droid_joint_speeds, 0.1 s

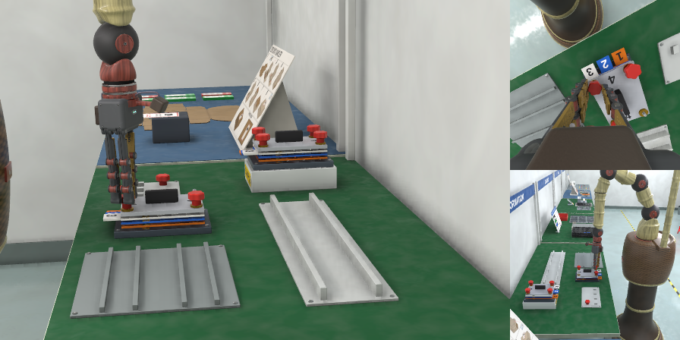R joints -2 28 34 116 -22 1 -132, 414 16 888, 1 0 -100, 40 92 0, 29. Torso joints 383. Base. Camera 469 -1563 1277, 12 97 -22, 99 -12 -2

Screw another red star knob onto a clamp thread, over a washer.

[-0.02, -0.64, 0.99, -0.57, 0.36, 0.18, 1.66, 0.86, 0.000, 0.000, 0.000, 0.00]
